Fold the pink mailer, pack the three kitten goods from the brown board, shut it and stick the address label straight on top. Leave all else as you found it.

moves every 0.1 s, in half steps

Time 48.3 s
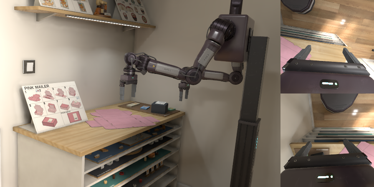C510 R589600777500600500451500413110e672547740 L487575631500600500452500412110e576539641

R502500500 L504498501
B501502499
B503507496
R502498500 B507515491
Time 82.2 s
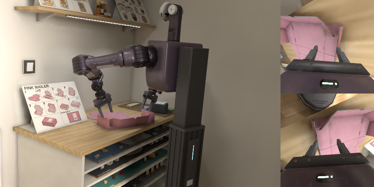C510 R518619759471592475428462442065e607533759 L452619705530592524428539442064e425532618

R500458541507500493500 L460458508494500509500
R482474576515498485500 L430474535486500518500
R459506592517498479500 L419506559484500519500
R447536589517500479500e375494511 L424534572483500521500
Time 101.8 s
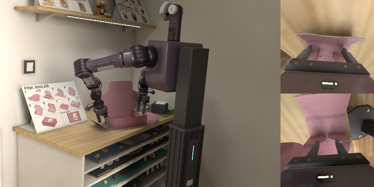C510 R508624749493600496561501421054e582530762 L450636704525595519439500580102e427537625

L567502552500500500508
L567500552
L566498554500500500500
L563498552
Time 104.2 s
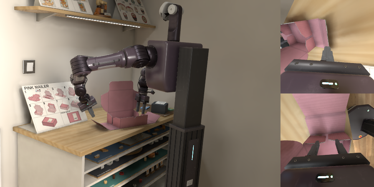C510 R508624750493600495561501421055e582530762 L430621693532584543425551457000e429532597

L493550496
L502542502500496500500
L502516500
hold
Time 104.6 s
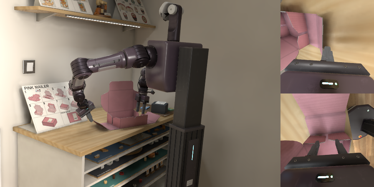C510 R508624750493600495561501421055e582530762 L429629692531584545432553449000e429534598

L502498500500500500500
hold
L504500503
L515510505500498500500
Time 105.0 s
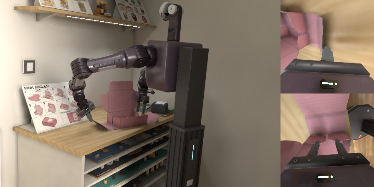C510 R508624750493600495561501421055e582530762 L429629692531584546432553449000e429534598

L529522510498494500500
L530524512
L522516513e497506516
L523500517505500497500
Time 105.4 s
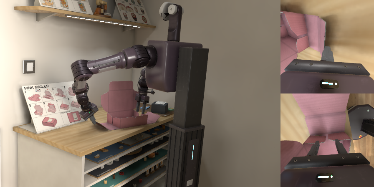C510 R508624750493600495561501421055e582530762 L434633694530584546434553447000e429536600

L532484525507500493500
L534478513507498495500
L531476500506496499510
L527480499507494504509
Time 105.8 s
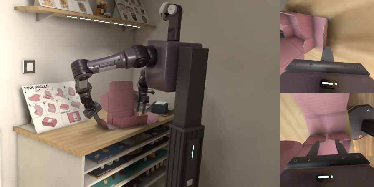C510 R508624750493600495561501421055e582530762 L440629697532580550436557448000e430535598

L525484509509494506528
L522484513505496505500
L518482514502498502540
L519480516502500498539
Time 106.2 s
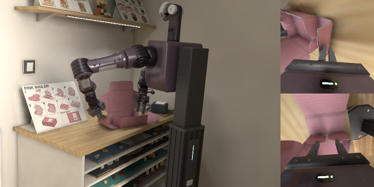C510 R508624750493600495561501421055e582530762 L444626699527579555436557449008e430534595

L524478521503500496539
L535478530503500496500
L546480536503500496500
L549488539503500496500
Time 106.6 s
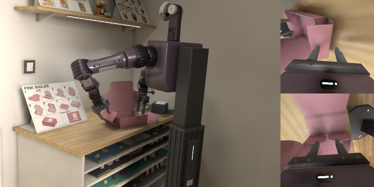C510 R508624750493600495561501421055e582530762 L451621705529577556438560450052e430536598

L551494539505500497500
L558498545516498483500
L563500550529498467500
L544502535518498481500
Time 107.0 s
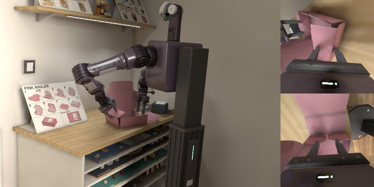C510 R508624750493600495561501421055e582530762 L463620715538566565447573457053e431542601

L519504518498498508500
L510506512484496529500e493502533
L509510514477494540500e492504549
L507514516477494544500
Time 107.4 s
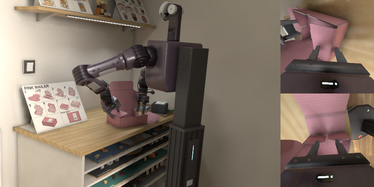C510 R508624750493600495561501421055e582530762 L465622717523577560437559449053e430543607

L505516517479496545497
L501520515481496543500
L497522516485494542500
L498516512492496529500
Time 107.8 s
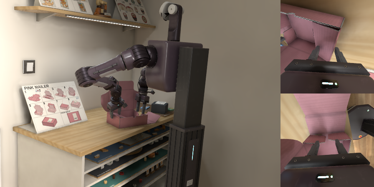C510 R508624750493600495561501421055e582530762 L465625720494588548425528440050e431548622

hold
L502504502499500504500
hold
hold
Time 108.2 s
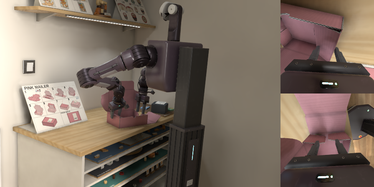C510 R508624750493600495561501421055e582530762 L465626720489588547424522439050e431549624

hold
L497510504497498514503
L493518507495498525500
L490520508497498524500
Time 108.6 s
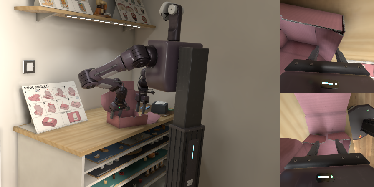C510 R508624750493600495561501421055e582530762 L464628721478587545422513438053e433551628

L489522506501498516494
L489522502503500513500
L490522500502500513490e500498512
L488522500499498514500
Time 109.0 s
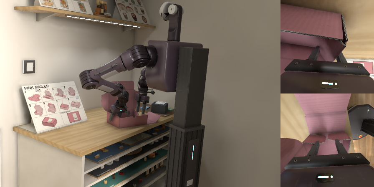C510 R508624750493600495561501421055e582530762 L462633722469583546422506438045e433552630

L488520500499498514468
R509510498 L486514491500500510500
R509504498 L480506486499500504500
R507502497 L486504489498500502490
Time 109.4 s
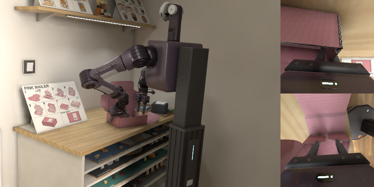C510 R508624750493600495561500421056e582530762 L459635720465582545422501438018e433551631

L491502492498500502478
hold
hold
R505504497500500500500 L500496500
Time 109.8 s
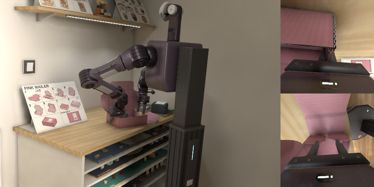C510 R508624750493600495561500421056e582530762 L458635720465582545421500439009e433551630

L500492500
L500490500
hold
hold
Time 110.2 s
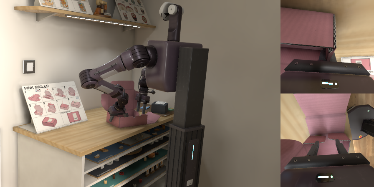C510 R509624750493600496561501421056e582530762 L458634720464582544421499439008e433551630

hold
hold
L500506500502496498509
L500514500
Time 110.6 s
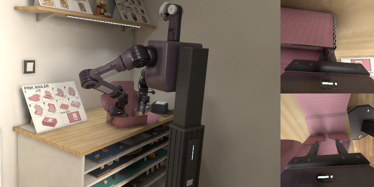C510 R508624750493600496561501421056e582530762 L458635720465582545421500439008e433551630

L500518498
L501522496
R503504496 L501528494500498502509
L503530495
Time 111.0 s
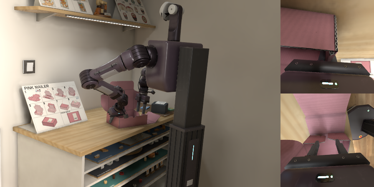C510 R508624750493600496561501421056e582530762 L458637720465583544422501437010e433552630

L503530495
L503528495
L503526495501502504509
hold
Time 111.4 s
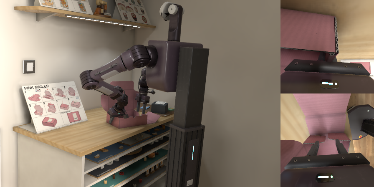C510 R508624750493600496561501421056e582530762 L458637720466583543422501437011e434553630

hold
hold
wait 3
R503476496498502500500 L502510498502500502490
R506452499496510499480 L502500500500500500500e498496508
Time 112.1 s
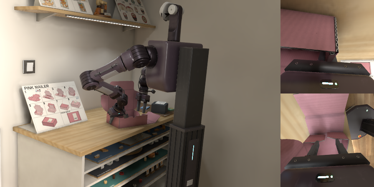C510 R509620750493600495559500420056e583529762 L458637720467584542422501437011e434553630

R516454511485538503500 L502496502
R532474521474566509462
R550490535469580510500e595506493
R560498545469580510460e599504485
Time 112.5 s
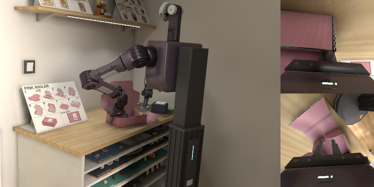C510 R517615756482597482515485402022e598529762 L458637720466584542422500437009e434552631

R563506552469580510471e599506477
R565510554469580510500e594506470
R566510558469580510500e586502467
R566512558469580510500e577498465
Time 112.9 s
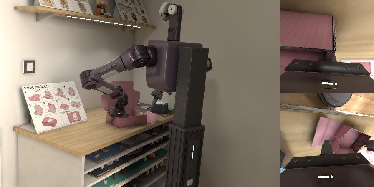C510 R531618769462590478459462417000e619529756 L459637720466584542422500437009e434552631

R555518550469580510500
R541526539474574509500
R521544519485546505500
R505554505495516503500
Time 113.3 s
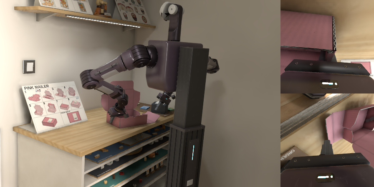C510 R538625776448584483431448449000e629530750 L459637720466584543422500437009e434552631

R498538498
R500512498500500500500
R501500496 L498500498
hold
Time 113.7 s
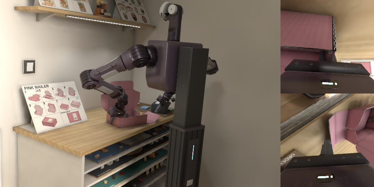C510 R538629776448584483432447450000e628532750 L459637720466584542422500437009e434552631

hold
hold
R498498498
R496496497
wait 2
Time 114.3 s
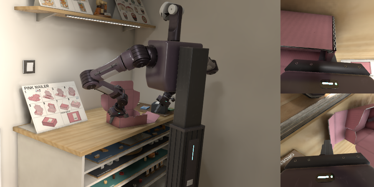C510 R538629776448584483432447449000e628532750 L459637720466584542422500437009e434552631

hold
R487514505502496498500
R475528511502492498500
R475526503
